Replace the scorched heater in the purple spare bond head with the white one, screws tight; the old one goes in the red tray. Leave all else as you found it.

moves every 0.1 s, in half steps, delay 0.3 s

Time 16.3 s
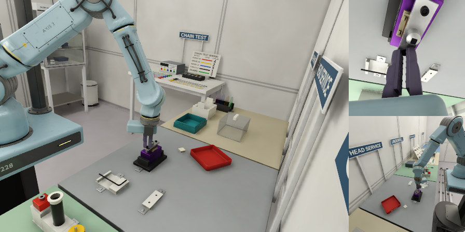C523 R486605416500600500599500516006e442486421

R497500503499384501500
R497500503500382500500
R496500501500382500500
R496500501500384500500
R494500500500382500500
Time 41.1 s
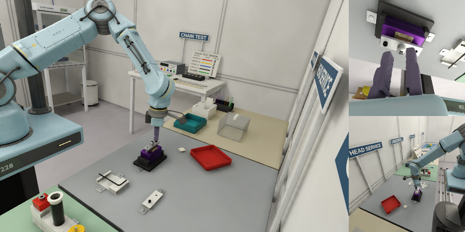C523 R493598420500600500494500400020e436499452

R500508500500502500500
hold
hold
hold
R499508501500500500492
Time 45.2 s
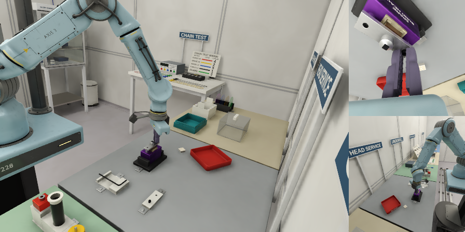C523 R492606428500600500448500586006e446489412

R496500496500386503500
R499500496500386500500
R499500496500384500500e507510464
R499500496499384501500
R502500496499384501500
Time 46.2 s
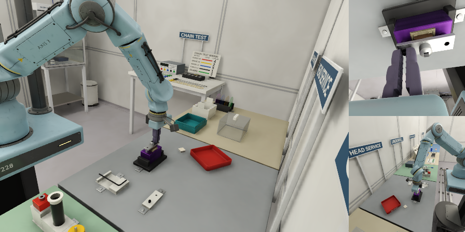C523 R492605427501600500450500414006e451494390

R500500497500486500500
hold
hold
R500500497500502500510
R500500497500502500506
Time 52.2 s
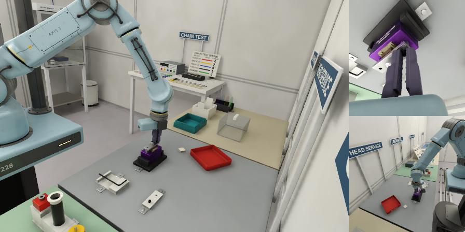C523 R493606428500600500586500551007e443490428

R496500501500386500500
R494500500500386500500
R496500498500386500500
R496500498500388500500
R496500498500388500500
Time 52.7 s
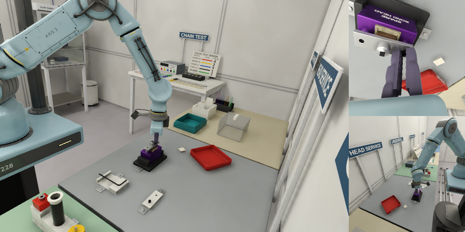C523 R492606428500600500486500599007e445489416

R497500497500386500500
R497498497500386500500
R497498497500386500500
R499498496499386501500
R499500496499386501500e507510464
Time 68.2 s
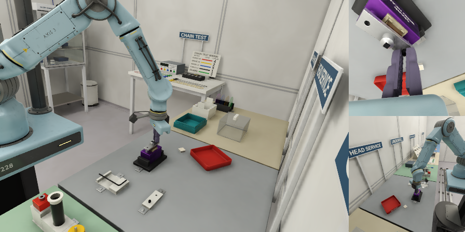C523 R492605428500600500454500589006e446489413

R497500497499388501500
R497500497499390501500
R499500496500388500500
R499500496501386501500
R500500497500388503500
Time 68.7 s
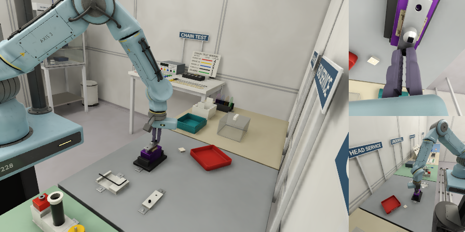C523 R492605427500600499400500494006e448490401

R500500497499388501500
R502500496500388500500
R503500497501390501500
R501500499500398503500
R503502500499414501500
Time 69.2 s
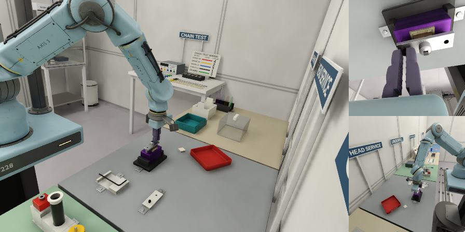C523 R492605427501600499456500410006e450493390

R501502499500434500500
R501498499500466500500
R501496499
hold
hold
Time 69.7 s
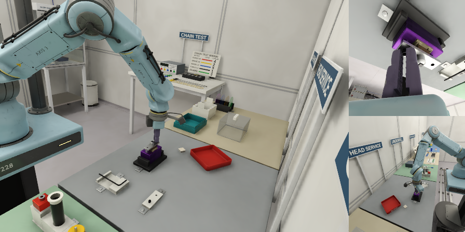C523 R493605427500600500532500405006e452497383

R500492500
R499482499500502500500
R500472497500506500500
R502468493500516500500
R502466482500540500500
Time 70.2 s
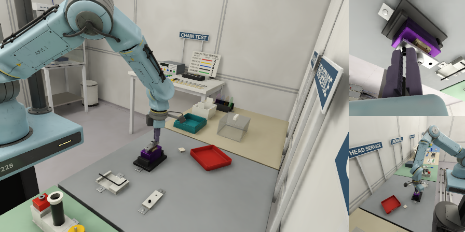C523 R493603427500600500534500406006e452497383

R503466468500566500500
R505464455500588500500
R506464451500598500500
R507468448500604500500
R505474446500606500500
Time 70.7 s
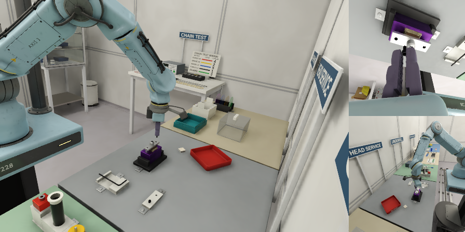C523 R494594421500600500497500400006e447491381

R507482445500608500500
R507490448499606499500
R507500448499604499500
R507510448500604500500
R507522448501606499500
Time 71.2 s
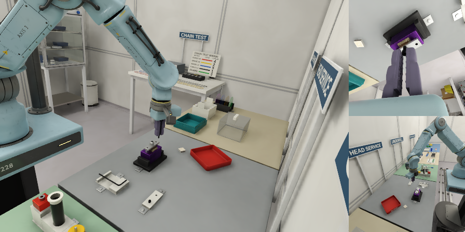C523 R495587407500600500415500447006e440483380

R505532449500606500500
R505540449500606500500
R507548448500606500500
R507558448500606500500
R506564451500604500500
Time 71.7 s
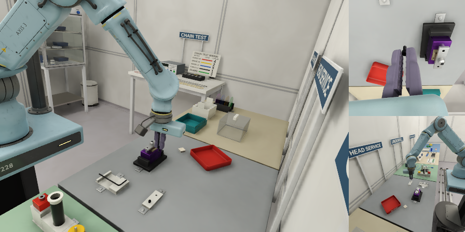C523 R497593393500600500409500542006e440483382

R506564451499598499500
R506564454499592499500
R504552466500568500500
R502538482500540500500
R500524492500520500500
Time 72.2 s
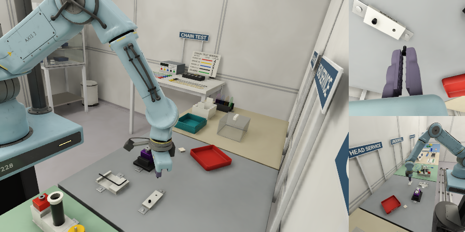C523 R499609379500600500483500599006e448492383

R500514497
hold
hold
R499500501
hold
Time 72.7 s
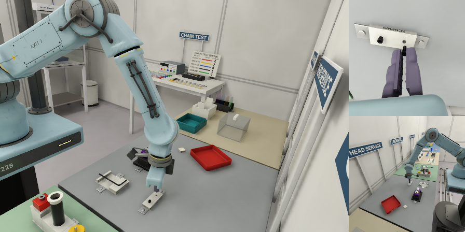C523 R499617375500600500511500599006e453499383

hold
R501504499
R501508499
R501512499
R500516500
R499518499
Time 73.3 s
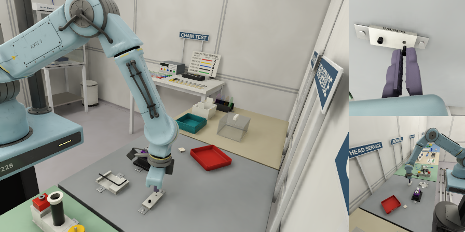C523 R499617376500600500511500599006e453499383

R499516499
R501512499
R501508501
R500504500
hold
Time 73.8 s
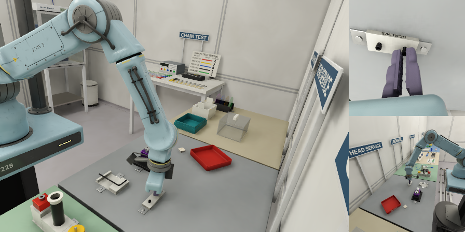C523 R499621375500600500511500599006e455502382

hold
R500504500500500500510
R500504500500500500506
hold
hold
R500500500
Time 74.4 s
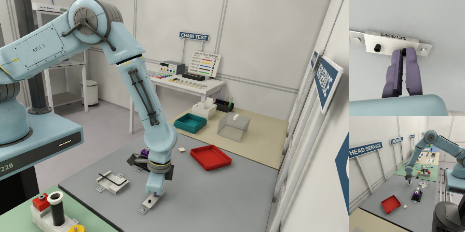C523 R499622375500600500511500599006e455502382

R499492501
R498484504500494500500
R497476511500480500500
R493476520496458496516
R490478531492430485500
R487478539488408478500
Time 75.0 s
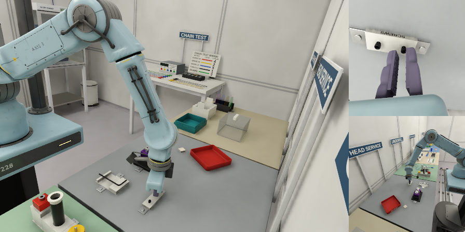C523 R499620376500600500507500600012e454501382

R484476545484396479500
R485476546481394482500
R485478546478394482500
R484478545477396481500
R484476547471396480500
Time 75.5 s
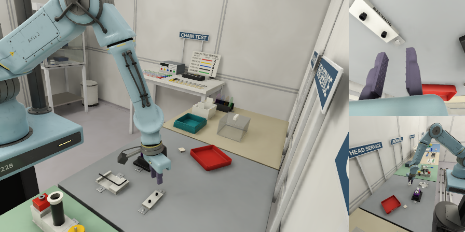C523 R496613385516599496437514576028e449492386

R485478546468402480500e480482608
R485478546467404479500
R485478540465410480500
R485478540463414480500
R487480542461416478500
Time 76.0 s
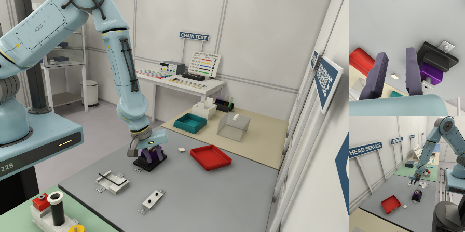C523 R492607398538593498408537487028e443485406

R485478543457412477500
R484478545453410475500
R485476546450410472500
R487478545452420474500
R490484534461440478500
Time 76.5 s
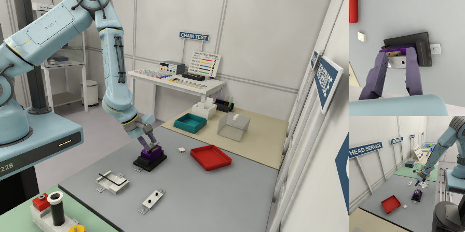C523 R487601409556583504460531414028e436487436

R492492521475462485500
R498496507488482492500
hold
R501500501
hold
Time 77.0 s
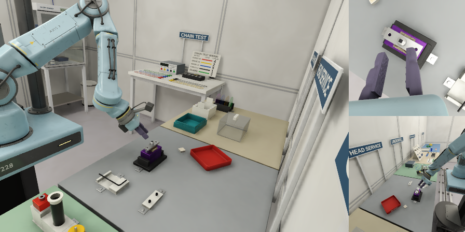C523 R484597418566574512516502401028e428495456

R501502501500500500497
R507508502
R514518503
R521524505
R524526505
R521522505
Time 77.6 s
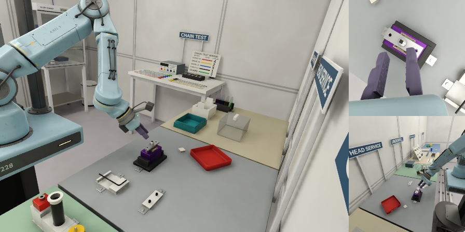C523 R485597418566574512519500402025e428496457

R517520504
R510512502
R508506500
R503504500
hold
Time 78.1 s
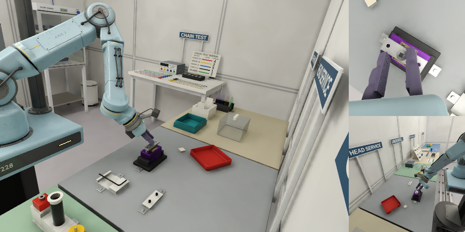C523 R491603419566574512519500402025e432502459

R500500500
R500500500501500501475
hold
hold
hold
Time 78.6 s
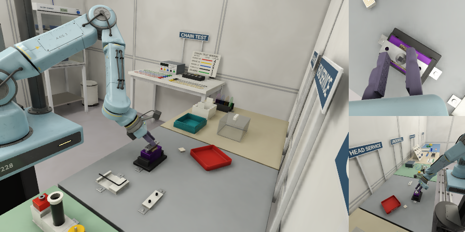C523 R491604419566574512519500402025e433504459

hold
hold
hold
hold
R500494500
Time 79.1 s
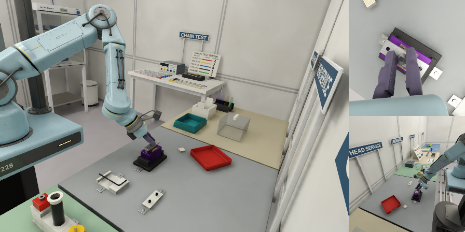C523 R491604419566574513519500402015e433503458

R501486501
R502474511
R505464526501496499500
R506458548500494497500
R510464567500492500500
R512490581500490500500
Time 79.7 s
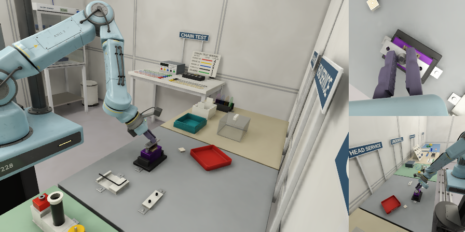C523 R492602420566574513519500402015e431500458

R512524581500490500500
R512570581500490500500
R511600577500490500500
R509602560500492500500
R505582541
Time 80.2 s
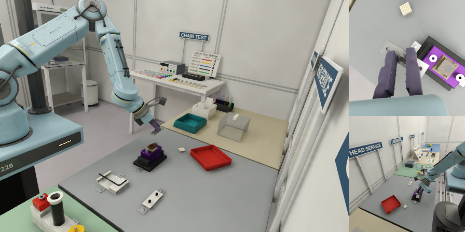C523 R494598438565574518526500403015e422497463

R502552520500498500500
R500532506
R499518499
R500510500
hold
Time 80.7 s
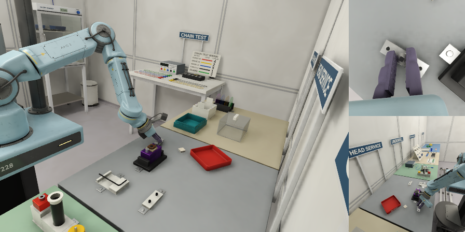C523 R496620452564574521531500405015e426518474

R500502500
hold
hold
R500502500500500500511
hold
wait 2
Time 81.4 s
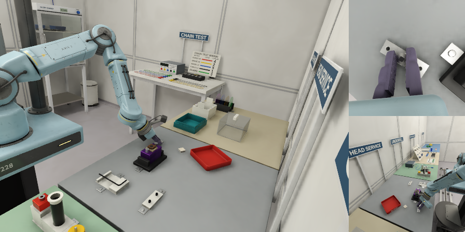C523 R496622452564574521531500405015e426520475

R499496499
R493488495
R486476494500498500500
R482466489500496500500
R483452472500488500507
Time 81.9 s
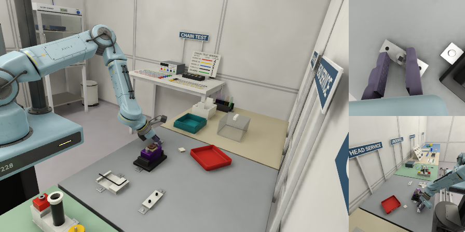C523 R496622451564574521531500405026e426520475

R488436451501474499500e521444451
R492430426501458499500
R493432406500444500500
R492448396500438500500
R492476396501438501500
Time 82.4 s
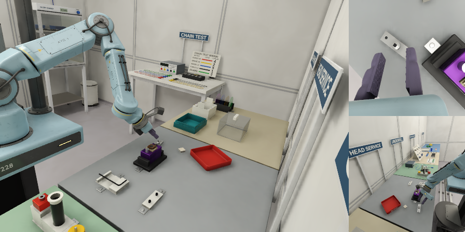C523 R492611445562574528541500409033e427510469

R491498410501448501500
R493506436500464500500
R496506463500478500500
R499504484
hold
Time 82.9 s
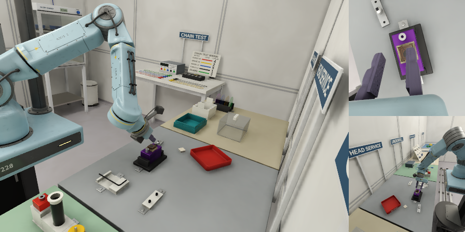C523 R490601419538573557583501444033e445503441

hold
R504508507
R508514515
R509518519e504520516
R509520519
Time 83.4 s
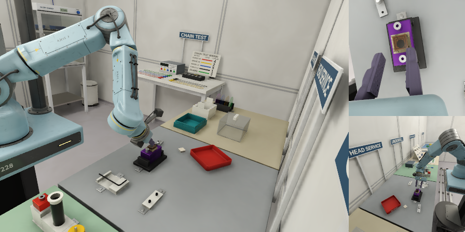C523 R490601416534573559586501449033e449505436

R511520517
R509518513
R505512509
R503506506500498500500
R503502503
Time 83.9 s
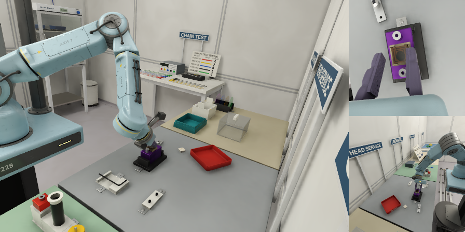C523 R492606420534573559586501449033e450509440

R501502501
hold
R500500500500500500467
hold
hold
hold
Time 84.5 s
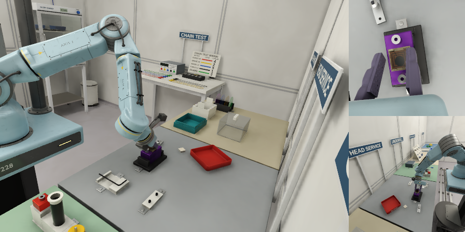C523 R493608421534573559586501450033e450510440

hold
hold
hold
hold
R501494499
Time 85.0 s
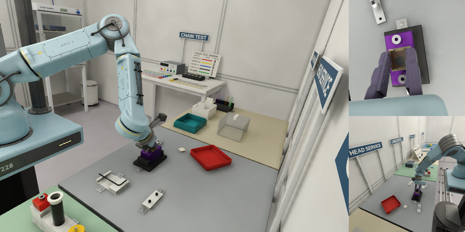C523 R493608422534573559587501450023e450510440

R503486500
R511480501500504500500
R522476504500506500500
R551478508500510500500
R579480512500514500500
R600486517500518500500e505518509
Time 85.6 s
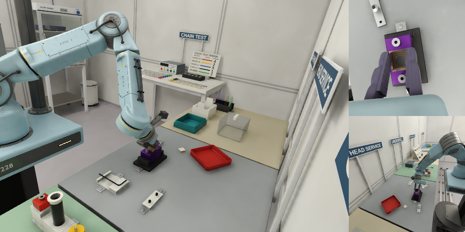C523 R494605421534573559586501449023e449508440

R608490518499520499500
R612502519499522499500
R615512516501522499500
R615524516501522499500
R613534516499522499500
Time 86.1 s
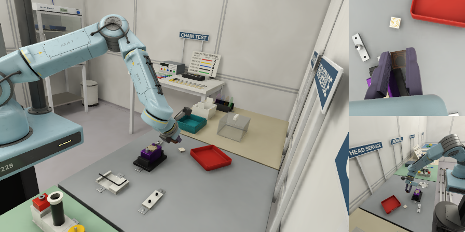C523 R515601425542573554578501438023e450510442

R607544516499522499500
R598546516501520499500e529588490
R573536509501514499500e523572487
R546524506500508500500
R521512502
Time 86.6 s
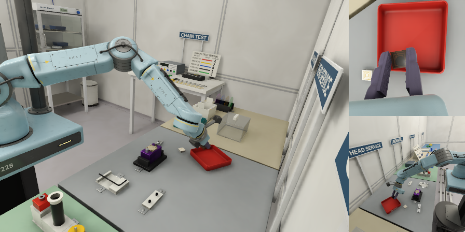C523 R545608430552573544564501423023e457527440

R506506500500502500500
hold
hold
R501506501
R501514504
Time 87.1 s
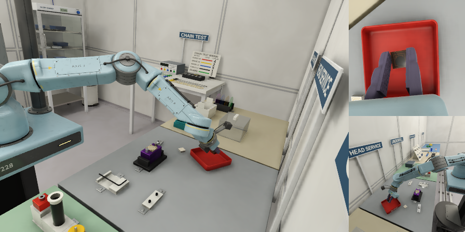C523 R557614431555573540558501419023e461538437

R503524506
R503528506
R500528503
R500526500
R500520500
